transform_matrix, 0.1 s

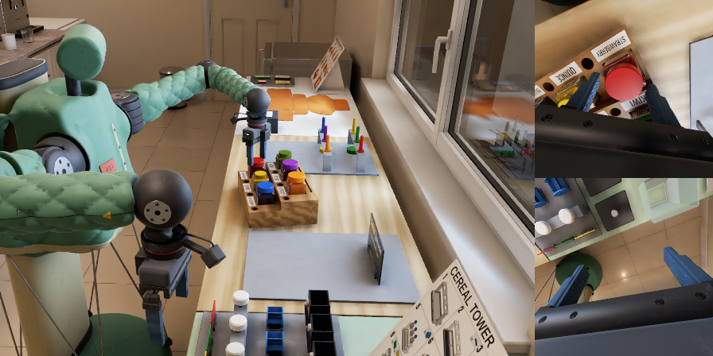R 564 -686 291, 0 0 -100, 0 -100 0, 110. L 511 352 123, 0 -1 -100, 39 92 -1, 68. Base. Camera 825 -1337 860, -14 89 -43, 99 17 2
right matrix: 1.000 -0.001 -0.002 0.564 -0.001 -1.000 0.001 -0.686 -0.002 -0.001 -1.000 0.291; gripper: 0.110
left matrix: -0.919 0.393 0.004 0.511 0.393 0.919 -0.009 0.352 -0.007 -0.007 -1.000 0.123; gripper: 0.068
base: 0.000 0.000 0.000

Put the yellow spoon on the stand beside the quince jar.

right matrix: 1.000 -0.001 -0.002 0.564 -0.001 -1.000 0.000 -0.686 -0.002 0.000 -1.000 0.292
left matrix: -0.923 0.385 0.003 0.522 0.385 0.923 -0.008 0.367 -0.006 -0.006 -1.000 0.150
